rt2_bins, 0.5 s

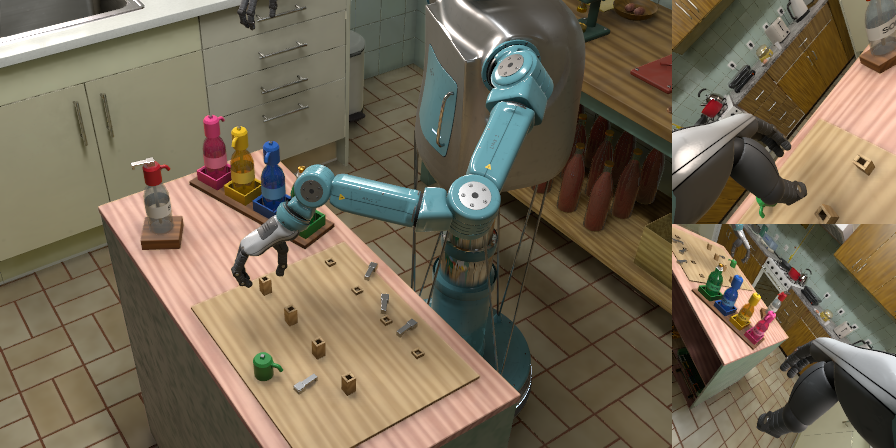R 462 -418 1164, 1 0 -100, 76 65 1, 67, tips 15 5 124, 21 88 125, 4 87 125. L 584 371 1014, 0 0 -100, -99 -14 0, 49, tips 15 -14 125, 24 -79 126, 7 -79 125. Base. Camera 701 1539 2098, -17 -75 -63, -98 22 0

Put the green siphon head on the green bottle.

0 128 128 128 128 128 128 76 128 128 128 128 128 128 128 128 128 146 216 100 127 127 140 122 128 128 128 128 128 128 128 128 128 128 128 128
